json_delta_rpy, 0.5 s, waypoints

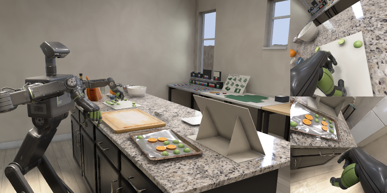R 427 -283 171, 0 0 -100, 100 0 0, 30, tips 15 15 125, 15 78 125, 7 44 74, -9 41 66, -21 39 60. L 185 792 58, 1 -1 -100, -32 -95 1, 29, tips 16 -16 107, 16 -77 107, 6 -43 74, -10 -40 66, -21 -39 59. Base. Camera 975 -1395 534, -24 95 -18, 97 24 0

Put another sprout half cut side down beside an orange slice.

{"right": {"position": {"x": 0.1, "y": 0.4, "z": -0.4}, "rotation": {"roll": 0.0, "pitch": 0.1, "yaw": 0.0}, "grip": 0.31, "thumb": {"thumb_x": 0.0, "thumb_y": 0.1, "thumb_z": 0.0}, "middle": {"middle_x": 0.0, "middle_y": 0.3, "middle_z": -0.6}, "ring": {"ring_x": 0.0, "ring_y": 0.1, "ring_z": -0.1}, "little": {"little_x": 0.5, "little_y": 0.1, "little_z": -0.7}}, "left": {"position": {"x": -42.8, "y": 83.9, "z": -12.0}, "rotation": {"roll": 0.4, "pitch": 0.3, "yaw": 8.9}, "thumb": {"thumb_x": -0.1, "thumb_y": 0.3, "thumb_z": -0.2}, "index": {"index_x": -0.1, "index_y": 0.8, "index_z": 0.9}, "middle": {"middle_x": 0.0, "middle_y": 0.0, "middle_z": 0.1}, "ring": {"ring_x": 0.0, "ring_y": 0.1, "ring_z": 0.0}, "little": {"little_x": 0.6, "little_y": -0.1, "little_z": -0.7}}, "base": {"forward": -0.1, "left": 0.2, "turn_left": 0.0}}
